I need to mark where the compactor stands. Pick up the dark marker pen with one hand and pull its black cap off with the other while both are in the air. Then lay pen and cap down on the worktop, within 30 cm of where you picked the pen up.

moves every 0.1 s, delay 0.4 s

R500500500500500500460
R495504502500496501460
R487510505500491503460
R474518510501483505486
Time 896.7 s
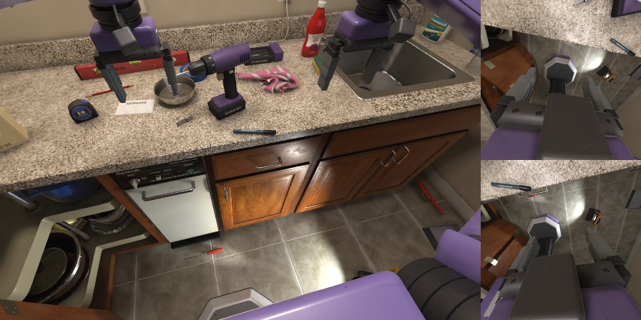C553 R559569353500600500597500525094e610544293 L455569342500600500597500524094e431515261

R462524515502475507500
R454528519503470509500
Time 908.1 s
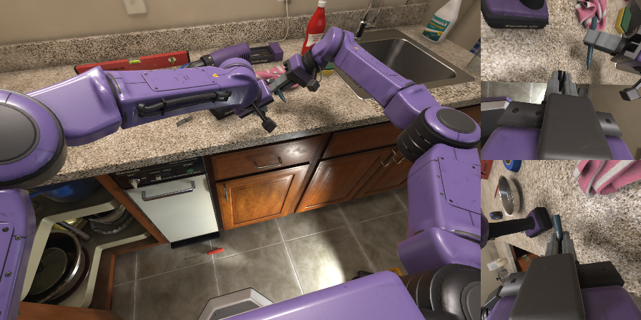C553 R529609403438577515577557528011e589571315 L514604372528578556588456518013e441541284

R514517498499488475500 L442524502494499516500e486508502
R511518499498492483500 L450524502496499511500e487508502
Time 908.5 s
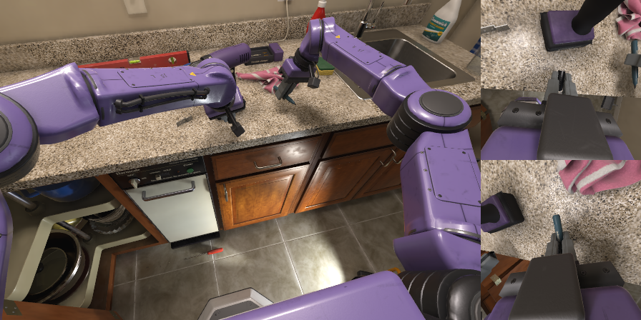C553 R536615402472595511587521544011e581564318 L490611372505586551596481522013e436540283

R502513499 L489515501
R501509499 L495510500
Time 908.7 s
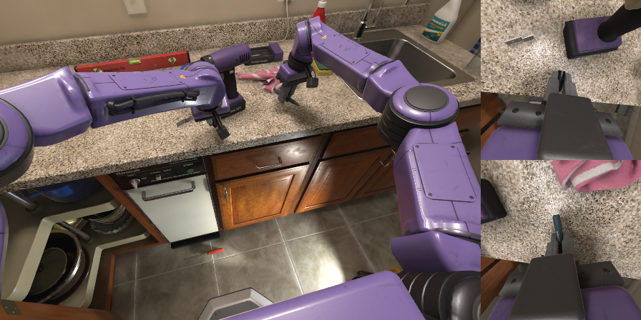C553 R539618402488599509586506551011e576563319 L479615373495588547597493523013e433541283

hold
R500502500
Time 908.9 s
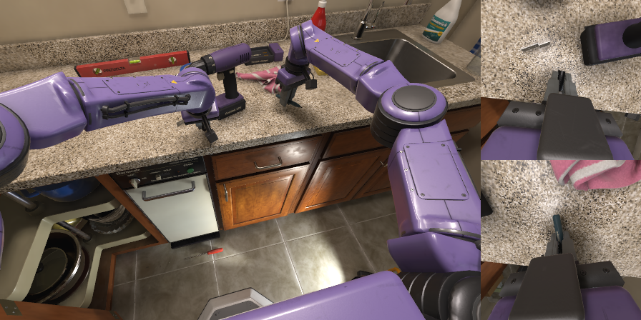C553 R541621402495600508584500554011e573564319 L471620373491589545597498524013e431542283

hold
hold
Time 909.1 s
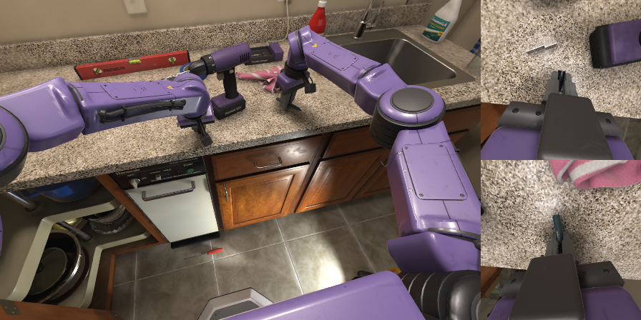C553 R541624402496600508584499554011e574565319 L468623373491589545597498523013e429543284

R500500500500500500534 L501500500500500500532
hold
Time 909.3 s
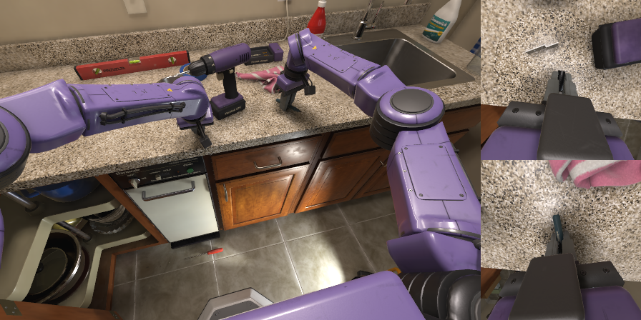C553 R541625402496600508584499554011e574565319 L468624373490589546597499523013e429544284

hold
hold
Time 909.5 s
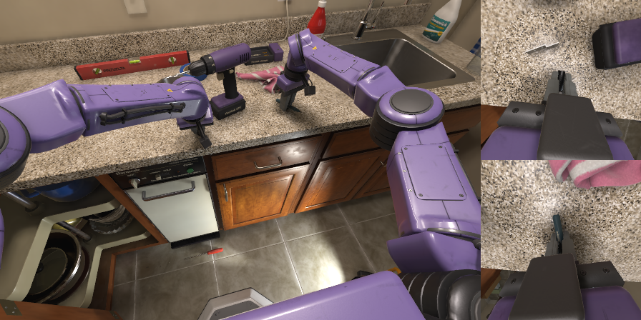C553 R541625402496600508584499554011e574565319 L468624373490589546597498523013e429544284

R500497499 L500497499
R500492499 L500492499
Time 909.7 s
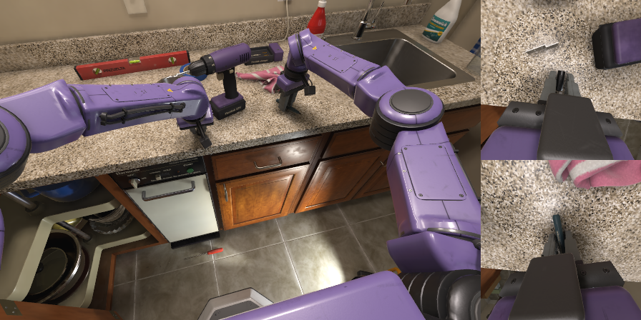C553 R541625402496600508584499554035e574565319 L468624373490589546597498523037e429544284

R502481498 L501483494
R505468495 L503471487
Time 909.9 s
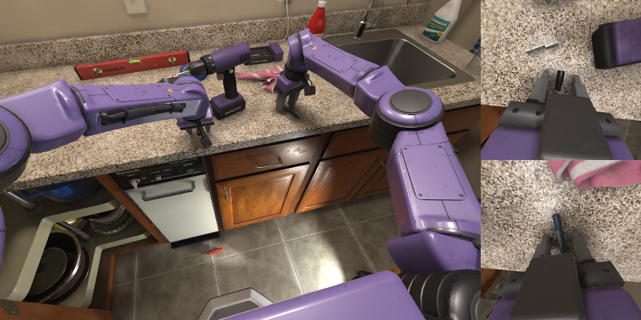C553 R541625402496600508584499554045e574565319 L468624373490589546597498523045e429544284

R508457491 L505463477e491473484
R510452487 L508459469e490470480
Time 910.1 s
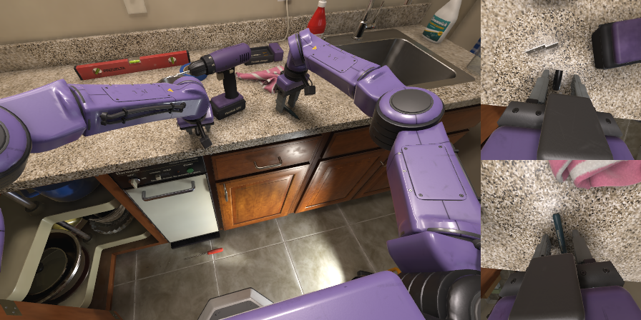C553 R541625402496600508584499554045e574565319 L468624373490589545597498523045e429544284

R511456487 L508464468e491472480
R509464490 L507471474e494477482
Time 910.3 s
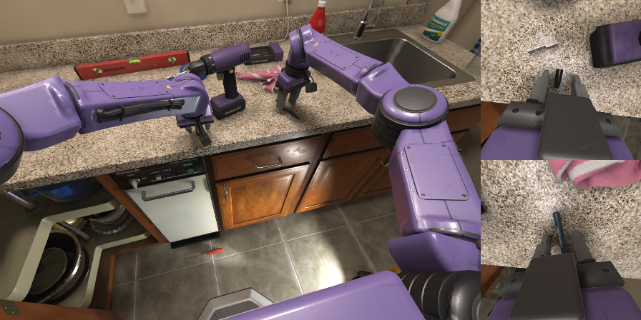C553 R542621401496600508584499554045e574564319 L468621372490589546597498523045e429542283

R506477495 L504481483
R503489498
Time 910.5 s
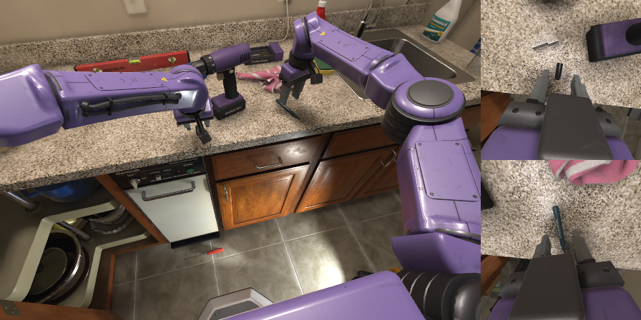C553 R544613400496600508584499554045e577560318 L469613367491588546597498523045e428537280

hold
hold
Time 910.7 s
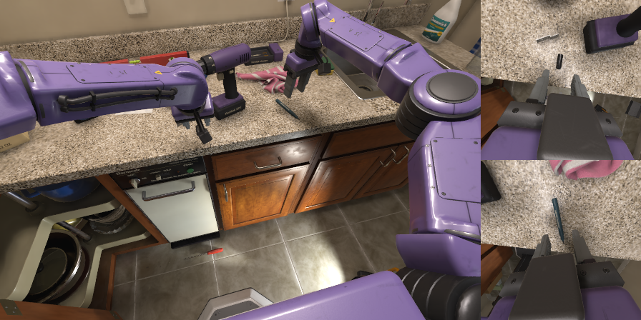C553 R546605398496600508584499554045e580556317 L471607362491588546597498523045e426532277

L500500500
hold
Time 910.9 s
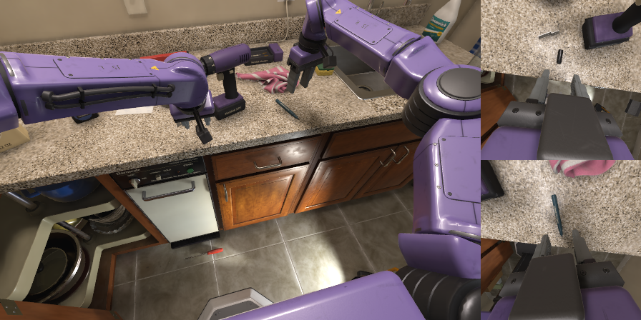C553 R546601397496600508584499554045e581553315 L472603359491588546597498523045e425528274

hold
hold
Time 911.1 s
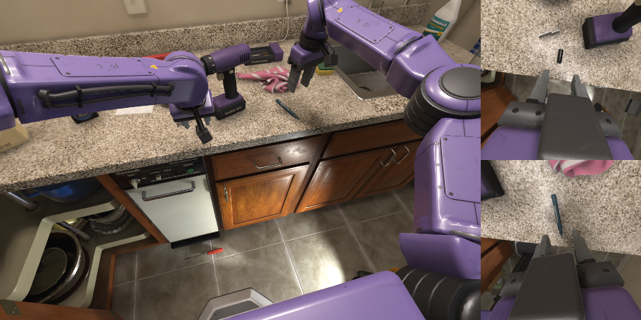C553 R547601396496600508584499554045e582553315 L472603359490588546597498523045e425528273

hold
hold
